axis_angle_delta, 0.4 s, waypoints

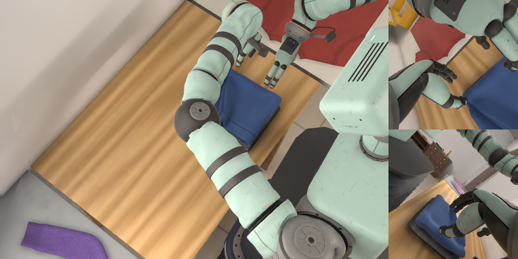R 317 -184 120, 2 34 -94, 4 94 34, 43, tips 13 11 105, 18 67 106, 3 67 106. L 416 -191 121, 2 34 -94, 4 94 34, 44, tips 12 -11 105, 18 -67 105, 3 -68 105. Base. Camera 187 426 1177, 20 -32 -92, -84 -54 1

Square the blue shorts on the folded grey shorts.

right position: 0.0 -0.1 0.3; rotation: -0.85 -0.52 -0.02 0.4; gripper: 5.0; thumb: 0.0 -0.4 0.0; index: 0.0 0.4 0.0; middle: 0.0 0.4 0.0
left position: 0.1 0.3 0.3; rotation: -0.94 0.33 0.02 0.7; gripper: 5.1; thumb: 0.1 0.4 0.0; index: 0.0 -0.4 0.0; middle: 0.0 -0.3 0.0
base: 0.0 0.0 0.0
